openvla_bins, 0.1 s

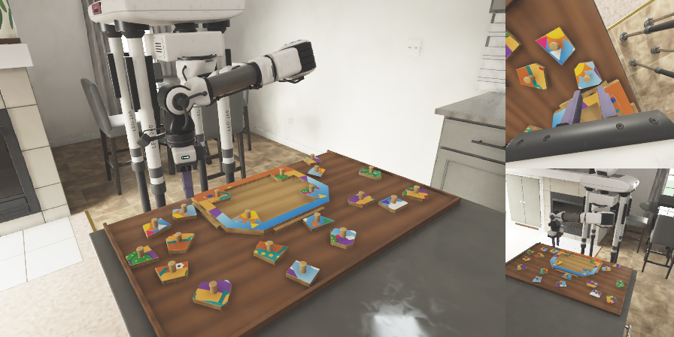R -159 51 800, 4 91 41, -30 -38 87, 29. Base. Camera 1358, -4 -91 -40

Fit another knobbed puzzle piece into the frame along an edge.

114 135 116 128 117 123 67 128 128 128
